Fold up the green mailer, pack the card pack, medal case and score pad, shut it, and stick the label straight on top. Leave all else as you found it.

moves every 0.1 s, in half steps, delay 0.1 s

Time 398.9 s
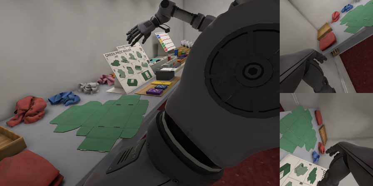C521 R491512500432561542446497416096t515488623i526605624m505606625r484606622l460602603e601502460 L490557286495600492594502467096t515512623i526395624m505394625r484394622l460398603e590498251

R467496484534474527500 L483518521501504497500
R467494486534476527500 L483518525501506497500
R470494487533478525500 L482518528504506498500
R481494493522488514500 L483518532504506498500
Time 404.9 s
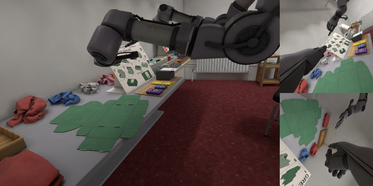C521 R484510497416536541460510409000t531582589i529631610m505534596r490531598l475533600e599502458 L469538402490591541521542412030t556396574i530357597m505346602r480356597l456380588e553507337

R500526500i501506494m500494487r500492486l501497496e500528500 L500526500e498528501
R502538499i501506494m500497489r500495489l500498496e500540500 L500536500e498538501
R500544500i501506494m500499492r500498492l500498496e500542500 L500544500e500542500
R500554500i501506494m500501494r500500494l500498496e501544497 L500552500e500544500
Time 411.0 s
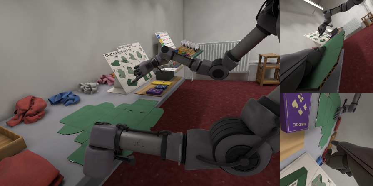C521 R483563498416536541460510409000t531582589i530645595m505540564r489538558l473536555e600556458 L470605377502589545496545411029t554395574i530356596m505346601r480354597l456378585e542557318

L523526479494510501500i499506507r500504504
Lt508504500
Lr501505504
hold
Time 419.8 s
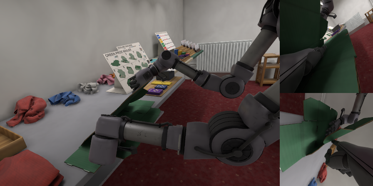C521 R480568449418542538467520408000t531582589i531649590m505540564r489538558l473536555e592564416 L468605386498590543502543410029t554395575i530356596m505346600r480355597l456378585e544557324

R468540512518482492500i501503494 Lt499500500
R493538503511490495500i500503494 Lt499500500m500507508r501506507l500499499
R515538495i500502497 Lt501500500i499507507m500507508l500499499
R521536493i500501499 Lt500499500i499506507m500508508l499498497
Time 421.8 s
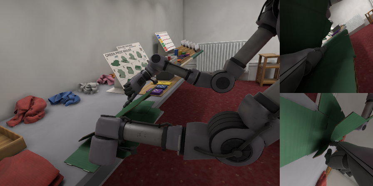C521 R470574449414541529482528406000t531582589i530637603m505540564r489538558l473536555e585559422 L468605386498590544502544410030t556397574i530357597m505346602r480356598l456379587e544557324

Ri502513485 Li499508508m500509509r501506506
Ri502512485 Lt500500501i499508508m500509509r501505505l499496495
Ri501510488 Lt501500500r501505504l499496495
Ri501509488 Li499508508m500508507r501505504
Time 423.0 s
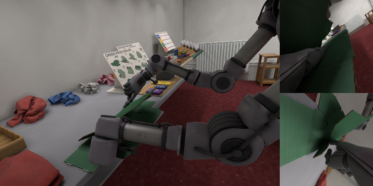C521 R470573450414541529481528406000t531582589i530640600m505540564r489538558l473536555e585560422 L468605386499590543502543410031t557396574i530356596m505345600r480354594l456378585e544557324

Ri501510487 Lt499500501i499510510m500510511
Ri501510488 Lt498500501r500503503
Ri501509489 Lm500511511r500501502
Ri501508491 Li499510510m500511511
Li499511510m500511511r500501502
Lt498499500l499495493
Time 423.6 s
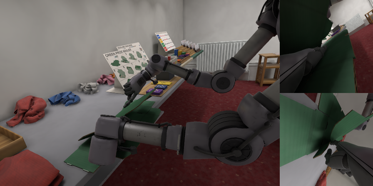C521 R470573449414541529482528406000t531582589i530639601m505540564r489538558l473536555e585560422 L468605386499590543502543410031t556397574i530356596m505346601r480355595l456378586e543557324

Ri501509490 Li499511511m500511512r500502503
Ri501510489 Lt497499500i499510510
Ri501511486 Lm500512512
Ri502512485 Li498511512r500502503
Ri501509489 Lr500502504
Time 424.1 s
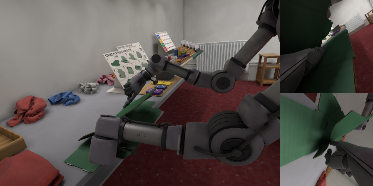C521 R470573449414541529481528406000t531582589i530640601m505540564r489538558l473536555e585560422 L468605386499590543502543410030t555396574i530356596m505346601r480354596l456378586e543557324

Ri501505493
Ri501506492 Lt498499500m500512512r500503504
Ri501506492 Lt498499500m500513512r501505505
R511512495503496497500i501509488 Lt498500500r501505506l499495492
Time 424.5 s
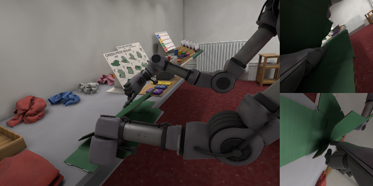C521 R470573449414541529482528406000t531582589i530638602m505540564r489538558l473536555e585560422 L468605386499590543502543410030t555396574i530356596m505346601r480354597l456378586e543557324

Ri502512485 Li499511511r501503504
hold
Lm500513513r501506506l499495493
Ri501511485 Lt502501500l499494493
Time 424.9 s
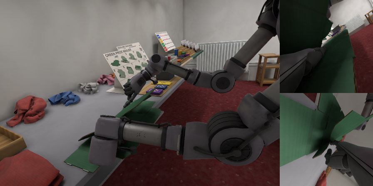C521 R470573449414541529481528406000t531582589i530640600m505540564r489538558l473536555e585560422 L468605386499590544502544410029t552396574i530356597m505346601r480354597l456379585e543557324

Ri502511485 Lr501505505
Lt503501500r500503503
Ri501509489 Lt504501500
Ri501507492 Lm500513513l499494492
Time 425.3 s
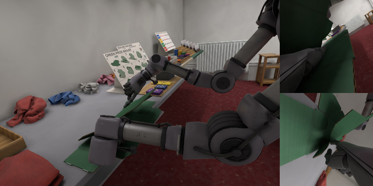C521 R470573449414541529481528406000t531582589i530640599m505540564r489538558l473536555e585560422 L468605386499590544502544410030t554396574i530356597m505346601r480355596l456379586e543557324

Ri501506494 Lt501500500r501504504l499493491
Ri501505495 Lt499500500i499511510
Lt498500500
Ri501508491 Lm500514514r501504505l499493490
Ri501510488 Lt500500501i498512511
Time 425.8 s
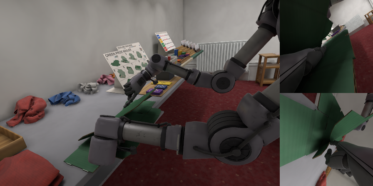C521 R471573449414542529482527406000t531582589i530639601m505540564r489538558l473536555e585560422 L468605386500590543502543410030t553396574i530357596m505346601r480355596l456378586e543557324

Ri502512485 Lt503501500
Lt501500500m500514513r501505505
Lt499500500i498513512r501505506
Ri501508489 Lt500500501
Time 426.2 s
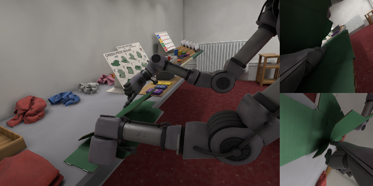C521 R470573449414541529481528406000t531582589i530641600m505540564r489538558l473536555e585560422 L468605386500590543502543410030t554396574i530357596m505346601r480355597l456378586e543557324

Ri501506491 Lt500499500m500515514r501505506
Ri501505493
Ri501505493 Lt497499500i498513512r501505505
Ri501505493 Lt497500500i498513513
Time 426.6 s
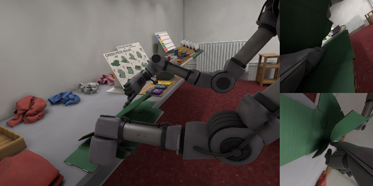C521 R470573449414541529482527406000t531582589i530639602m505540564r489538558l473536555e585560422 L468605386499590544502544410029t554395574i530357596m505346601r480355597l456378586e543557324

Ri501506493 Lt498500500
Ri501506493 Lr501506506l499493489
Li498512512
Ri501505493
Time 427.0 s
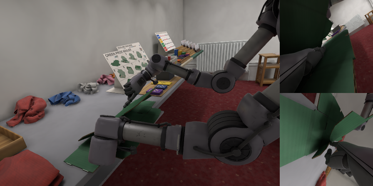C521 R471573449414542528482527405000t531582589i530639603m505540564r489538558l473536555e585560422 L468605386500590544502544410029t551395574i530357597m505346601r480355597l456378586e543557324

Lt499500500
Lt499500500r501506507l499494490
Ri501508489 Ll499494489
Ri502512485 Lt501500500l499494490
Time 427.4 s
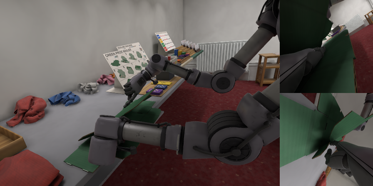C521 R471574449414542528482527405000t531582589i530638601m505540564r489538558l473536555e585560422 L468605386499590544502544410028t550395574i530357597m505346602r480355597l456378586e543557324

R510512498i502512485 Ll499493489
Ri501510488 Ll499493488
Lm500515514l499493488
Ri501507492 Ll499494489
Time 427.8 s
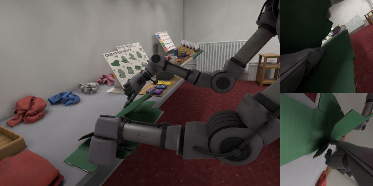C521 R470573449414542529482528406000t531582589i530640600m505540564r489538558l473536555e585560422 L468605386499590544501544410028t551395574i530357597m505347602r480355597l456378586e543557324

Ri501506493 Ll499494489
Ri501505495 Li498513512l499494489
Ri501505496 Ll499494489
Ri501504496 Lr501507507l499494489
Ri501507492 Ll499494489
Ri501511486 Ll499494489
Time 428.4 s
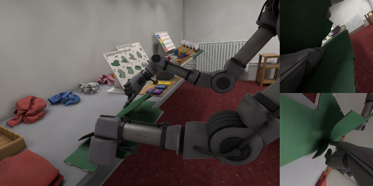C521 R471574449414542528482527405000t531582589i530639602m505540564r489538558l473536555e585560422 L468605386499590544502544410028t551395574i530357597m505347602r480355597l456378586e543557324

Ri502512484 Li498512512l499494489
R507508497 Ll499494489
R506504499i501509488 Ll499494488
R507496510i501505493
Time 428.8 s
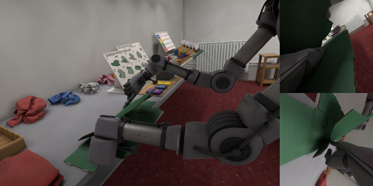C521 R470573450414542529482528406000t531582589i530643598m505540564r489538558l473536555e584559422 L468605386499590544502544410028t551395574i530357597m505347602r480355597l456379586e543557324

R507490525i501505493 Li498512511l499493487
R506488537i501505493 Ll498491486
R505492541 Ll499495492
R506492543i501505493 Lt503500500r501506507l499496495
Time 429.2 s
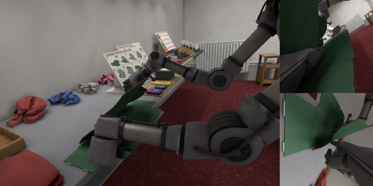C521 R470570457414542529483528406000t531582589i531645595m505540564r489538558l473536555e583557428 L468605386499590544502544410028t551395574i530357597m505347602r480356598l455376579e543557324

R506494548i501505493 Lt504501500
R503494547i501505493 Ll500497498
R501496546i501504493 Lr501505505l500499499
R501498546i500503494 Lr501505505l500500501
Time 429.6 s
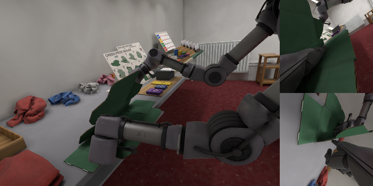C521 R469568467414542528483529406000t531582589i531649589m505540564r489538558l473536555e582554437 L468604386498590544501544410028t555396574i530358598m505348603r480356599l455373577e543557324

R500498548 Lt501500500m500513512l501502504
R501500546 Li499510510r501504504l501504507
R501504546 Lm500512512
R500506544i500502497 Ll501503504
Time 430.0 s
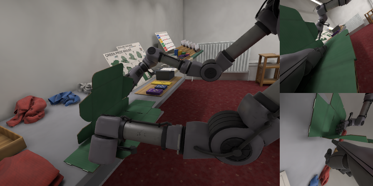C521 R468568477414542528484529406000t531582589i531649589m505540564r489538558l473536555e581550444 L468604386498590544501544410029t556396574i530358598m505347603r480356599l456377584e543557324

R501508546i500499502 Lt501500500i499509509m500512511r501503503
R499508542i500497505 Lm500512511
R498510536i499495507
R501508522
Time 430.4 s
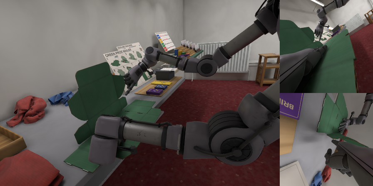C521 R467570485414542528484529406000t531582589i531646594m505540564r489538558l473536555e579545451 L468605386498590543501543410029t557396574i530357598m505347603r480356598l456378585e543557324

Ri500497504 Lt499500500i499509509r501503503
Ri500498502 Lm500511511
hold
Li499509508m500511510
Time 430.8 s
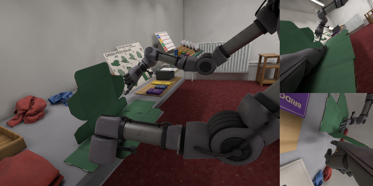C521 R467570485414542528484529406000t531582589i530643597m505540564r489538558l473536555e579545451 L468605386498590543501543410029t556396574i530357598m505347603r480356598l456378585e543557324

hold
hold
R505504498
Li499510510
Lr501503504
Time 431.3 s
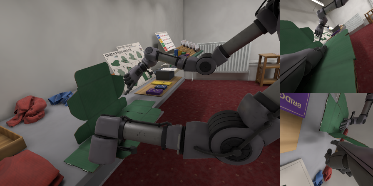C521 R468570485414542528484529406000t531582589i530643597m505540564r489538558l473536555e579545451 L468605386498590543501543410029t556396574i530357597m505347602r480356598l456378585e543557324

hold
Li499509509
R520504495491506495500 L514526492486502498500r501503503
R550508484475520487500 L525526482486506498500
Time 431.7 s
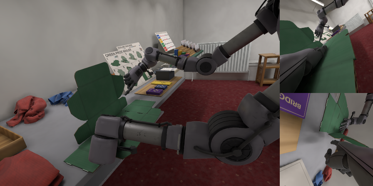C521 R468570485414543528483529406000t531582589i530643597m505540564r489538558l473536555e580546451 L468605386498590543501543410029t556396574i530357597m505347602r480355598l456378585e543557324

R576514475461530482500 L535526476486510498500
R587518470456532480500 L543528470486512498500
R586518472456532480500 L539520474488510497500m499510511
R584514473456534480500 L527504481488506499500
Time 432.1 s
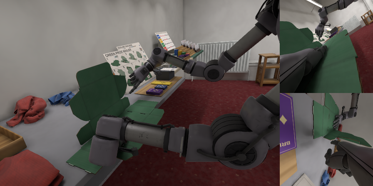C521 R483573480427561530466506406000t531582589i530643597m505540564r489538558l473536555e594558449 L472605383501591542497542409029t556396574i530357597m505347602r480355597l456378585e546559321

R584516473455534478500 L517488490
R584516473455534478500 L510478493
R581514475456534480500 L502466504488508503500i499504505m499505505r500498499
R579514476456532480500 L492456517482518508500i499502503r500497497
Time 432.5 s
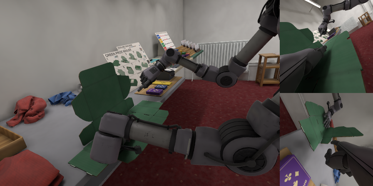C521 R501576474445580524443484420000t531582589i530643597m505540564r489538558l473536555e609565448 L475601381502592539495539408022t556396574i529365605m505354610r480358601l456378585e547560322

R573516467454528481500 L487448530477524512500i501494494m500497496
R566520451450522485500 L485446535475526513500i501495494m500493492
R560526434447516489500 L486448533475526513500m500492492r500501500
R559530427447514489500 L487448530477526512500i501496495m500494494r500497496
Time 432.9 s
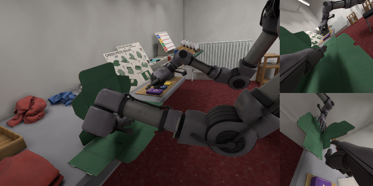C521 R518581463459591500425466443000t531582589i530643597m505540564r489538558l473536555e626569448 L472589387499598522474521406027t556396574i530360600m505349604r480359602l456378585e540552334

R558528428448514491500 L486448533478526514500
R558528430448512491500 L486448533478526514500m500498498
R560528429445512490500 L490458526481522511500m500498498
R560528429446514491500 L495478513489512505500m500498497
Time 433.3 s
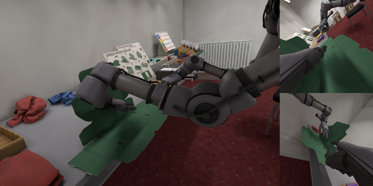C521 R530586448464589473418456463000t531582589i530643597m505540564r489538558l473536555e642570445 L469579392493599509457505410030t556396574i530357597m505346602r480358601l456378585e535540345

R559530427448514491500 L499496503m500499498
R561532427448514491500 Lr500501500
R550526440457510491500 Lm500499498r500497496
R526514471476506495500
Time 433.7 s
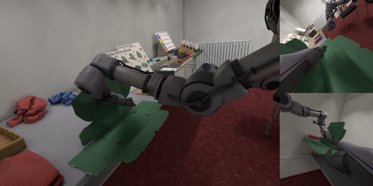C521 R542592432465576445413453490000t531582589i530643597m505540564r489538558l473536555e658570438 L469578393492599506455502411029t556396574i530357597m505348604r480360603l456378585e534539346

Lm500498497
Lm500497497
hold
Lm500497496
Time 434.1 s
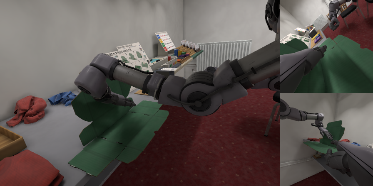C521 R544593430465573441412453494000t531582589i530643597m505540564r489538558l473536555e659569438 L469578393492599506455502411029t556396574i530357597m505347603r480358601l456378585e534539346

Lm500498497
R497500499 L499500498m500500499
Lm500501501
Lr500501500
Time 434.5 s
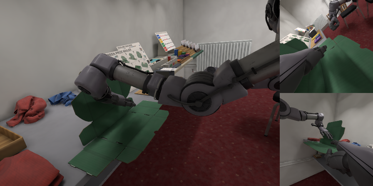C521 R544593430465573441412453494000t531582589i530643597m505540564r489538558l473536555e659570437 L469578393492599506455502411030t556396574i530357597m505346601r480358601l456378585e534539346

Lr500497496
hold
hold
Lt509506503i500504505m500502502r500497496
Lt522529518i498512513m500511510r502518512l501506506
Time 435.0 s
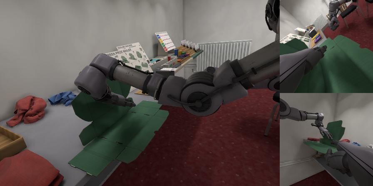C521 R544593430465573441412453494000t531582589i530643597m505540564r489538558l473536555e659570437 L469578393492599506455502411030t557397575i530358598m505347603r480358602l456378585e534539346

Lt516558537i497527523m500525518r506567516l508537519
Lt485583545i497528520m500539519r508596484l516574504
Lt443584534m500532513r506576454l515574471
Lt444561514i499513506m500519505r502534450l508544458
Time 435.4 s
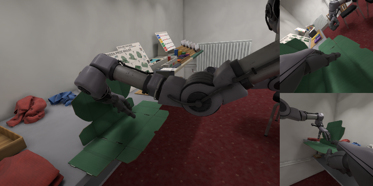C521 R544593430465573441412453494000t531582589i530643597m505540564r489538558l473536555e659570437 L469578393492599506455502411068t565465618i527385620m505380623r488444605l468437600e534539346

Lt468531500m500509501l502512470
Lt487514496m500504500
Lt494506498i500502501l500500496
Lt495503499
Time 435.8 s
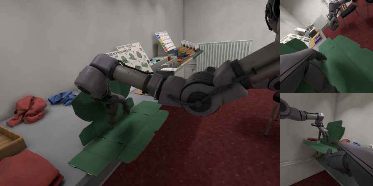C521 R544593430465573441412453494000t531582589i530643597m505540564r489538558l473536555e659570437 L469578393492599506455502411096t519510623i526394624m505393625r489460567l473463561e534539346

hold
hold
R504512474486500502500 L503530497500498500500
R505524447470498502500 L504556494500496500500
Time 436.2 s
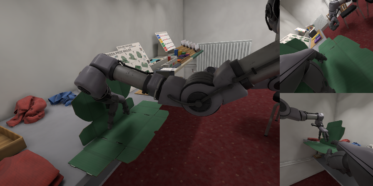C521 R544593428465571439412452495000t531582589i530643597m505540564r489538558l473536555e659570436 L469580393492599507455502411096t515512623i526394624m505393625r489460566l473462559e534540346

R508532431461498502500 L505556491500496500500
R507530433461500502500 L500534496
R506530436460500505500 L498524501
R507528438462498504500 L500522500
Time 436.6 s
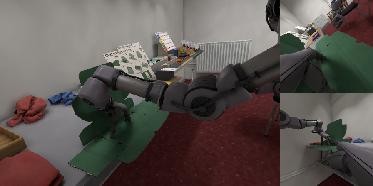C521 R545599413464550421413451508000t531582589i530643597m505540564r489538558l473536555e658572426 L469588392492599507457502410096t516513623i526394624m505393625r489460566l473462559e536542345

R508530435461498502500 L502522499
R508532435463498501500
R498532437461498502500 Lt498498500m500501501
R488530444462494504500
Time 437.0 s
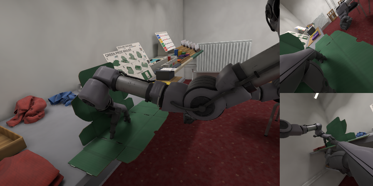C521 R546605399464526410414454521000t531582589i530643597m505540564r489538558l473536555e654573416 L469588392491599507457502410096t516513622i526394624m505393624r489460566l473462559e536542345

R478530451464492503500 Lm500501502
R470532457464490503500 Lt497497501
R464530459466488502500
R456524461470490502500
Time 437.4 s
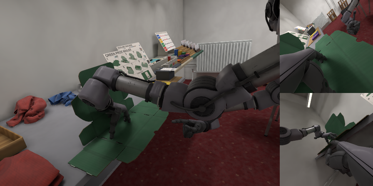C521 R541610390469503405414457527000t531582589i530643597m505540564r489538558l473536555e638576413 L469588392491599507457502410096t516513622i526394624m505393625r489460566l473462559e536542345

R434504470480494500500 Lt497497500m500502502
R418488484 Lt497496500
R439486497
R478496501 Lt497495501
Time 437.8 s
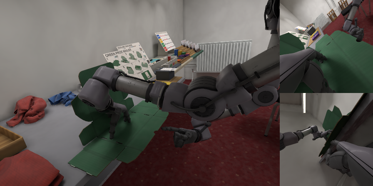C521 R527609384473491404413460529000t531582589i530643597m505540564r489538558l473536555e621575414 L469588392491599507457502410096t516513622i526394624m505392625r489460566l473462559e536542345

Lt497495501
R507502501502500499500 Lt496495501m500504501
R503500501 Lm500504501
hold
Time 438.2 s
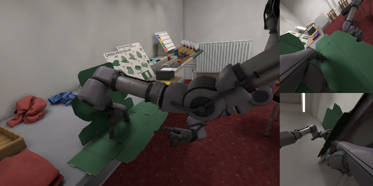C521 R526609385473492404413460528000t531582589i530643597m505540564r489538558l473536555e621575414 L468588392491599507457502410096t515513622i526394624m505392625r489460566l473462559e536542345

Lm500505501
Li500501500
hold
Lm500506502
hold
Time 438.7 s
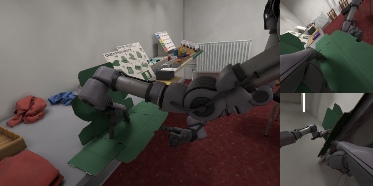C521 R526609385473492404413460528000t531582589i530643597m505540564r489538558l473536555e621575414 L469588392491599507458502409096t515513622i526394624m505392625r489460566l473462559e536542345

hold
Li500501501
Li500502501
Li500501500m500507502
Li500501500
hold
